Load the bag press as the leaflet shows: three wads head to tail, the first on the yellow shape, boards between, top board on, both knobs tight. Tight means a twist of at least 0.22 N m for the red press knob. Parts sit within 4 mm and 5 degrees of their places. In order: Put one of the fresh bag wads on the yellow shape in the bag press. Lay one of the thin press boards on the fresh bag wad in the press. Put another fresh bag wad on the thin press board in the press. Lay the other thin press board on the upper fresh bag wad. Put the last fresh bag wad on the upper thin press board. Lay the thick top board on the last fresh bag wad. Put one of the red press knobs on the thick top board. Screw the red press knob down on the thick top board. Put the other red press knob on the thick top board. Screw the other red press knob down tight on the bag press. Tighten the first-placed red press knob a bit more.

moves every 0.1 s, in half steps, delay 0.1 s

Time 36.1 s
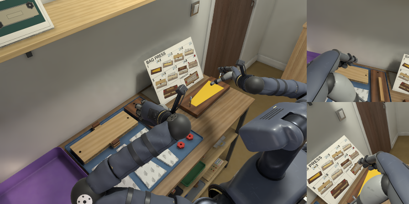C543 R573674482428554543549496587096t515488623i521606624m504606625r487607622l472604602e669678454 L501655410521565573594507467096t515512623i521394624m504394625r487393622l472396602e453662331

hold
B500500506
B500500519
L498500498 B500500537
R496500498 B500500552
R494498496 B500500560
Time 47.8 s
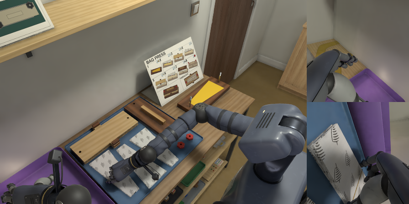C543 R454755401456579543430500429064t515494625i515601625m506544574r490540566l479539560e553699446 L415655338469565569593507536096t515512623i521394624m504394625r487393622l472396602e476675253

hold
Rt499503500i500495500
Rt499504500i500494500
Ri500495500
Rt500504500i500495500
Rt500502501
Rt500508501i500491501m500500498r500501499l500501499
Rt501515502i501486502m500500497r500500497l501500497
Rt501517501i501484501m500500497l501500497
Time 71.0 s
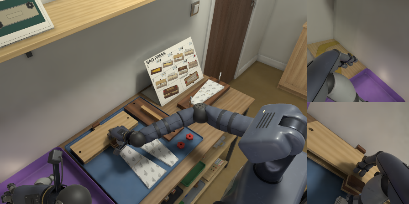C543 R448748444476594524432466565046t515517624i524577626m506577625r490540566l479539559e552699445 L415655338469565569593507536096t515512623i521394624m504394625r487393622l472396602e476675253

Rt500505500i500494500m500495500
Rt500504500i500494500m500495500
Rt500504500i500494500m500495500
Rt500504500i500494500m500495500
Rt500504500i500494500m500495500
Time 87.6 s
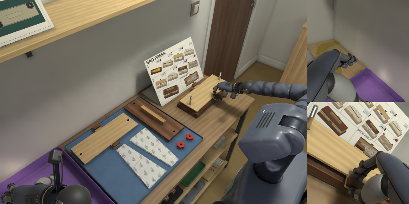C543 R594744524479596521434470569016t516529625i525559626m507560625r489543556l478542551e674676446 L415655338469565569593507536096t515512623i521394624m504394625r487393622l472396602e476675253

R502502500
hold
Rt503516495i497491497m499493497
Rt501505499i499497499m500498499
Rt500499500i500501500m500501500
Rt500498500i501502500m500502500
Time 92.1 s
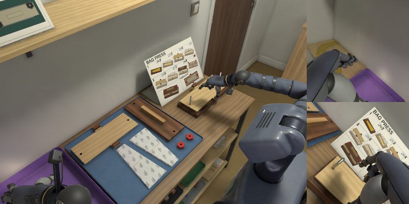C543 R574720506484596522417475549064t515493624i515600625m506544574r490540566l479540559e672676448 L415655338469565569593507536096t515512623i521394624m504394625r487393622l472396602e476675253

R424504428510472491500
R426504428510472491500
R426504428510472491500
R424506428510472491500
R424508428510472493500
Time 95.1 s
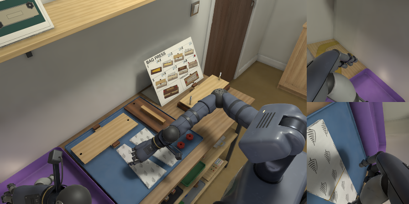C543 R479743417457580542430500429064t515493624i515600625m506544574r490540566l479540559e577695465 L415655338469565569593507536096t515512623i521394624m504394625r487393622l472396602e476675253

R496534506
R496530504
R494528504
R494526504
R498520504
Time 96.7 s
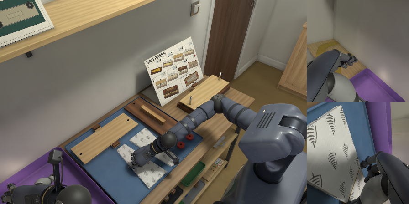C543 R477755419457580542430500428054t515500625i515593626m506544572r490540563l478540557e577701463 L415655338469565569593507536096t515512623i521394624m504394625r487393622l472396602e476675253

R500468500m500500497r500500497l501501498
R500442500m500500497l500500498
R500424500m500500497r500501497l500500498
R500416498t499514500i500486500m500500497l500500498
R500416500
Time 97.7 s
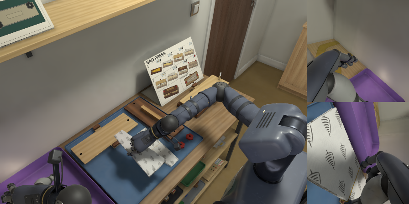C543 R477728419457580542430500429049t515503625i515590626m506544564r490542556l478541552e576685466 L415655338469565569593507536096t515512623i521394624m504394625r487393622l472396602e476675253

hold
R517496519500506500500
R534492540500514500500
R552490559500522500500
R562488573500528500500
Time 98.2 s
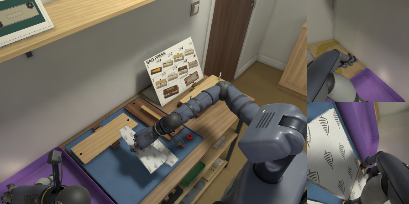C543 R482727425460580545425500434049t515503625i515590626m506545563r490542556l478542551e580685468 L415655338469565569593507536096t515512623i521394624m504394625r487393622l472396602e476675253

R567488580500530500500e573490522
R569488580500532498500
R569486580500532498500
R567484580500530500500
R569486580500530500500
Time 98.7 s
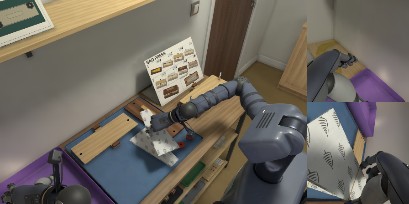C543 R501724448475580555409500459049t515503625i515590626m506545562r490542556l478542551e601683473 L415655338469565569593507536096t515512623i521394624m504394625r487393622l472396602e476675253

R569488582500532498500e572490502
R567488582502532498500e572486500
R567488580502530498500e570488496
R567490580500530498500e566492492
R567490580500532500500
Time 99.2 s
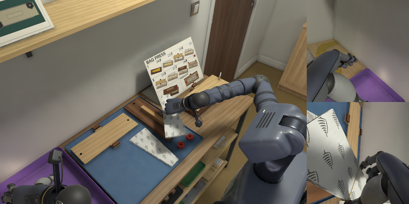C543 R521721471492580560401500487049t515503625i515590626m506545562r490542556l478542551e622681473 L415655338469565569593507536096t515512623i521394624m504394625r487393622l472396602e476675253

R569492582500532500500
R569498582500530500500
R567500582502530500500
R567502582502532498500
R569502582500532498500
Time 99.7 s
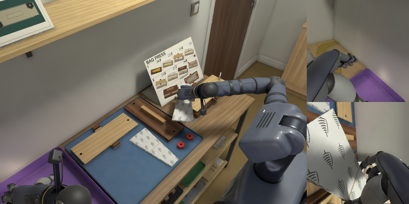C543 R541720494510580559401500517049t515503625i515590626m506545562r490542556l478542551e639680470 L415655338469565569593507536096t515512623i521394624m504394625r487393622l472396602e476675253

R569502584500532500500
R569504584500530500500
R567504582500530500500
R567504582502532500500
R567504582502532498500
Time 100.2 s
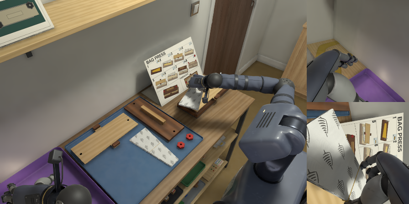C543 R561721517527580553411500546049t515503625i515590626m506545562r490542556l478542551e648680466 L415655338469565569593507536096t515512623i521394624m504394625r487393622l472396602e476675253

R569508582500530498500
R567518580500528500500e504496500
R554538567502524500500
R539556550502518500500
R521558525500510500500
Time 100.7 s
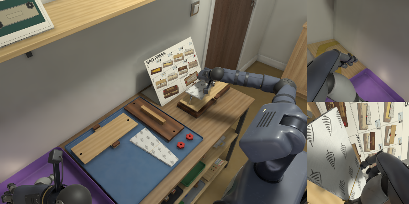C543 R579727537541580544426501567049t515503625i515590626m506545562r490542556l478542551e649680465 L415655338469565569593507536096t515512623i521394624m504394625r487393622l472396602e476675253

R506544508
R500524498
hold
R498500498
hold
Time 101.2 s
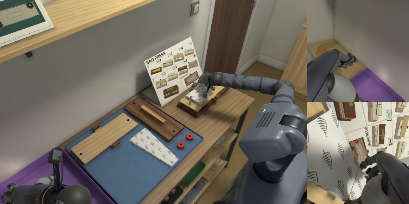C543 R580736539542580543428501569049t515503625i515590626m506545562r490542556l478542551e648682466 L415655338469565569593507536096t515512623i521394624m504394625r487393622l472396602e476675253

hold
hold
R500514500
R500528500
R500532500
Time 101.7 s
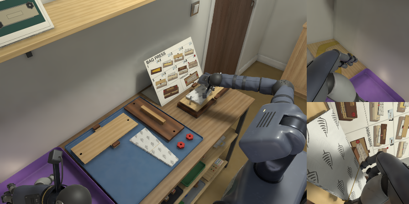C543 R580737539542580543428501569049t515503625i515590626m506545562r490542556l478542551e648682466 L415655338469565569593507536096t515512623i521394624m504394625r487393622l472396602e476675253

R500528502
R502518502
hold
hold
Rt500509501i501490501
Rt500503500i500497500
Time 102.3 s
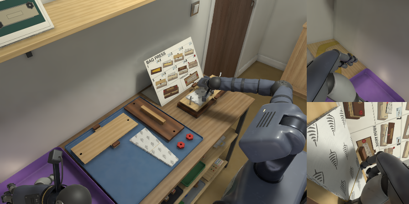C543 R580743540542580543428501569049t515503625i515590626m506545562r490542556l478542551e647684466 L415655338469565569593507536096t515512623i521394624m504394625r487393622l472396602e476675253

Rt500499500i500501500
Rt500498500i500502500
Rt500497500i500503500
Rt500497500i500503500
Rt500492499i500509499m500499505r500500503l501498502
Rm500499506r500499504l500499503
Rm500500506r500500505l501498506
Rt500497500m500500506r500500504
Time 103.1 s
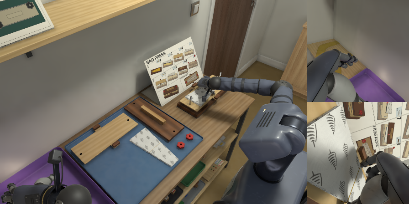C543 R580743540542580543428501569064t515494624i515601625m506544566r490542558l478540553e647684466 L415655338469565569593507536096t515512623i521394624m504394625r487393622l472396602e476675253

R500498500m500500505r500500504l500500502
R500482498m500499504r500500502l500500502
R498464498r500500502
R498446498m500500501l501499503
R496432496r500499501
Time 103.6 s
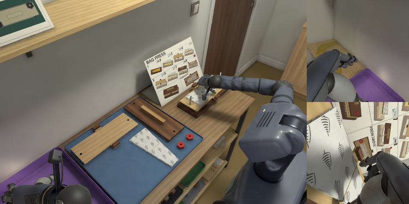C543 R580739539542580543428501569067t515491624i515602625m506543573r490542564l478539558e648683466 L415655338469565569593507536096t515512623i521394624m504394625r487393622l472396602e476675253

R494430494r500499501
R496438494
R498452496r500499501
R498468498
R498484500
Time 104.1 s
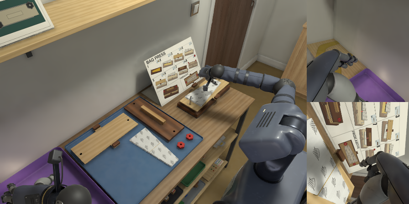C543 R579722538542580543428501569067t515491624i515602625m506544574r490541565l479539560e649680465 L415655338469565569593507536096t515512623i521394624m504394625r487393622l472396602e476675253

hold
R500500500
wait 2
Ri502501500m500500505
Rt500499500i504502500m499505523
Rt500498499i507503499m499528544
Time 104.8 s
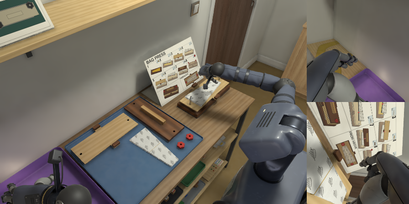C543 R579720538542580543428501569067t515491624i515602625m506543575r490540566l479539560e648680466 L415655338469565569593507536096t515512623i521394624m504394625r487393622l472396602e476675253

Rt500497499i507503500m500552544
Rm501555527
Rm501535507
Rm501517500
hold
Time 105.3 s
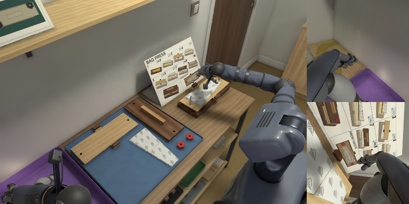C543 R579720538542580543428501569096t515488623i524605624m506600626r490540566l479539560e648680466 L415655338469565569593507536096t515512623i521394624m504394625r487393622l472396602e476675253

hold
R481500485500500504500t500505501i500497501m500498500
R458500470498500506500t500515501i500486501m500489500e486496509
R437502456496500508500t500516501i500484501m500488500e473496514
R423502444497500512500t500513500i500488500m500488500e465500516
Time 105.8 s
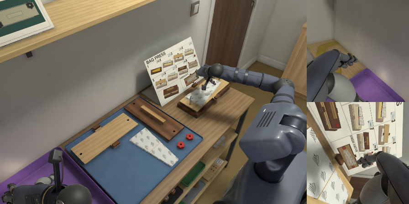C543 R575720535540581543428499569093t515494624i524601625m506602625r490540566l479539560e647680466 L415655338469565569593507536096t515512623i521394624m504394625r487393622l472396602e476675253

R418502441497500512500t500512500i500489500m500488500e459502516
R418502441495500512500t500512500i500488500m500488500e455502517
R416502439495498514500t500508500i500489500m500488500e449500517
R416502439495498514500t500505500i500495500m500495500
R416502439495500512500i500498500m500495500
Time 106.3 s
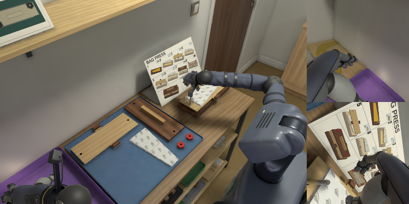C543 R554721520531586540428494569055t515513624i524581625m506584625r490540566l479539560e635680471 L415655338469565569593507536096t515512623i521394624m504394625r487393622l472396602e476675253

R414504439497500512500t500503500i500498500m500499500l500500499
R416504439497498514500t500501500i500499500m500497500l500501500
R418504439495498514500t500504500i500497500m500497500l500500499
R416504441495498512500t499500500i500501500m500499500l500500501e430506504
R416506441497498512500t500499500i500501500l501500500e426506500
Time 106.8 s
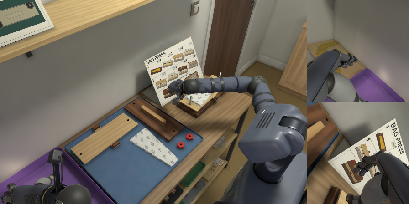C543 R528722501518592536429487569045t515517624i524576625m506577625r490540566l479539559e618683474 L415655338469565569593507536096t515512623i521394624m504394625r487393622l472396602e476675253

R416510439497498514500l501500500e432508498
R418514439495498514500t500499500
R418514441495498512500
R418516441497498512500
R418518441497498514500
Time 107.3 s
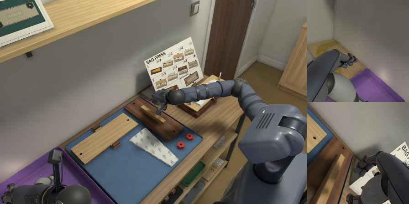C543 R504725484506594532429481568046t515516624i524577625m506577625r490540566l479539559e597686473 L415655338469565569593507536096t515512623i521394624m504394625r487393622l472396602e475676253

R418520439497496514500e433518478
R418520439497496512500e432514474
R418520441495496512500e428516468
R418520441495496514500e430520464
R418520441497498514500e434522460
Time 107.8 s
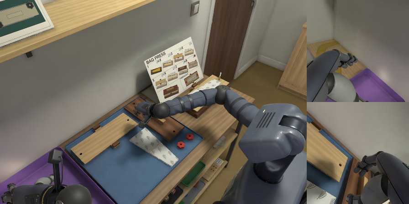C543 R480731467493596529430475567046t515516624i524577625m506577625r490540566l479539559e577691466 L415655338469565569593507536096t515512623i521394624m504394625r487393622l472396602e476675253

R418520441497498514500e435520456
R420520440497496514500e439520453
R423518442497496512500e441518449
R429518448497496512500e445516449
R446514459499496510500
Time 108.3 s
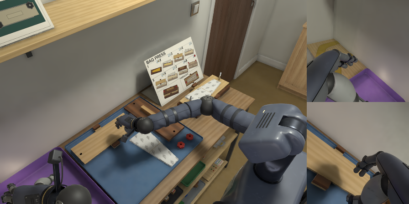C543 R457736451481595525432469566046t515516624i524577625m506577625r490540566l479539559e559696453 L415655338469565569593507536096t515512623i521394624m504394625r487393622l472396602e476675253

R464510474498498506500
R483504489
R496500496500500502500
hold
R502500500
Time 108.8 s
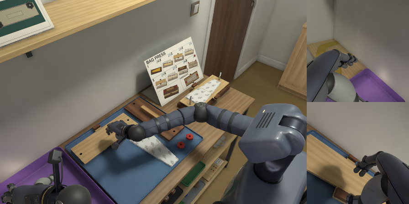C543 R448738444476594524432466565046t515516624i524577625m506577625r490540566l479539559e553698446 L415655338469565569593507536096t515512623i521394624m504394625r487393622l472396602e476675253

R502504502
R502518502
R502534502
R502540502
R500538502
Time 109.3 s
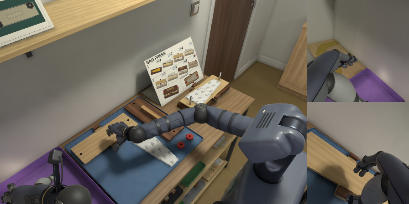C543 R448741444476594524432466565046t515516624i524577625m506577625r490540566l479539559e553700445 L415655338469565569593507536096t515512623i521394624m504394625r487393622l472396602e476675253

R500534500
R500528498
R502526500e500510496
R502524500e500506498
R500514500e502500500
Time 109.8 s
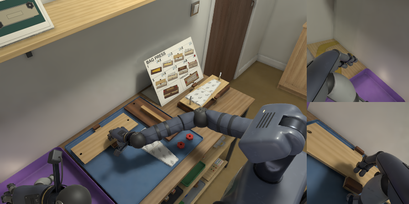C543 R448751445476594524432466565046t515516624i524577625m506577625r490540566l479539559e553705444 L415655338469565569593507536096t515512623i521394624m504394625r487393622l472396602e476675253

Re500502498
hold
hold
Rt501503501i500496500m500496500
Rt501504500i500495500m500495500
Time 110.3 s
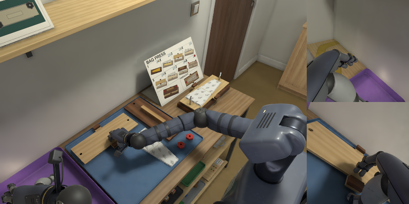C543 R448752444476594523432466565045t514518624i524577625m506577625r490540566l479539559e553705444 L415655338469565569593507536096t515512623i521394624m504394625r487393622l472396602e476675253

Rt501504500i500495500m500495500
Rt500504500i500495500m500495500
Rt500503500i500495500m500495500
Rt500503500i500495500m500495500
Rt500503500i500495500m500495500
